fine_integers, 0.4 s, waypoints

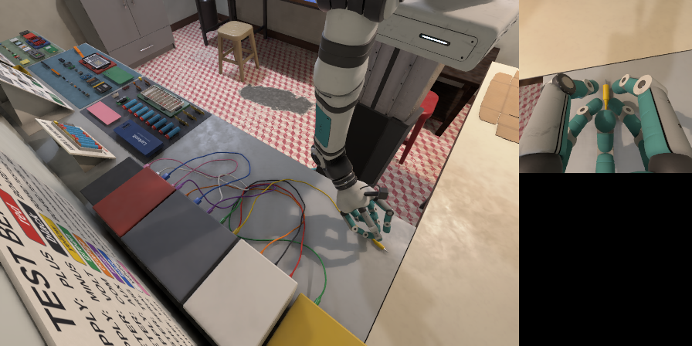R 340 263 42, 7 80 -60, 54 -53 -65, 25, tips 0 -29 147, 27 -9 146, 7 9 146, 12 -17 93, -11 -4 146. Base. Camera 733 250 669, -40 -45 -80, -72 70 -3
34034,26267,4164,-21586,-6006,-3885,2516,0,-2864,14662,2695,-884,14644,727,931,14648,1239,-1730,9298,-1120,-397,14625,0,0,0

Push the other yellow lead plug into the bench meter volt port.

34196,26936,1601,-21538,-6232,-3734,2516,0,-2875,14665,2701,-889,14640,724,942,14646,1233,-1726,9321,-1092,-404,14630,12,1,-3
